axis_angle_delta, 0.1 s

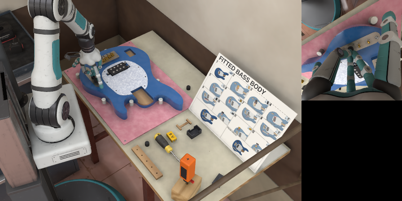R 276 385 80, 2 2 -100, 90 44 2, 0, tips 0 -8 146, 101 -33 139, 6 2 149, -7 2 146, -100 -32 139. Base. Camera 119 -972 1354, 21 64 -74, 94 -33 -2

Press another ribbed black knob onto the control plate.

position: -0.4 -0.4 -1.7; rotation: -0.71 0.71 0.00 1.0; thumb: 0.0 0.3 -0.1; index: 0.0 0.0 0.0; middle: -0.5 0.0 -0.2; ring: 0.5 0.1 0.0; little: 0.0 0.0 0.0
base: 0.0 0.0 0.0
